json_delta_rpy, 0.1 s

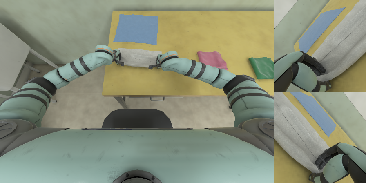R 481 -136 814, 4 -1 -100, 100 -6 4, 21, tips 12 20 105, 18 54 105, 3 53 105. L 512 123 813, 4 0 -100, -99 14 -4, 21, tips 12 -21 105, 18 -54 105, 3 -54 105. Base. Head 0 63. Camera 123 0 1325, 32 0 -95, 0 -100 0

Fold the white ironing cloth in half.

{"right": {"position": {"x": 1.2, "y": 0.3, "z": 0.0}, "grip": 0.12, "thumb": {"thumb_x": -0.2, "thumb_y": 1.1, "thumb_z": 0.0}, "index": {"index_x": 0.0, "index_y": -2.2, "index_z": 0.0}, "middle": {"middle_x": 0.0, "middle_y": -1.3, "middle_z": 0.1}}, "left": {"position": {"x": 1.2, "y": -0.8, "z": 0.0}, "grip": 0.15, "thumb": {"thumb_x": -0.8, "thumb_y": -1.8, "thumb_z": 0.0}, "index": {"index_x": 0.0, "index_y": 1.2, "index_z": 0.0}, "middle": {"middle_x": 0.0, "middle_y": 1.2, "middle_z": 0.0}}}
